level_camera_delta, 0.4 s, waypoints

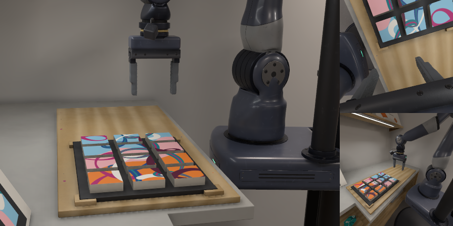R -32 210 1044, 1 100 -1, -97 0 -23, 80. Camera 338, 1 25 97, 100 -2 0

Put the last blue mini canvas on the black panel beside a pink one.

R488485545501499500500
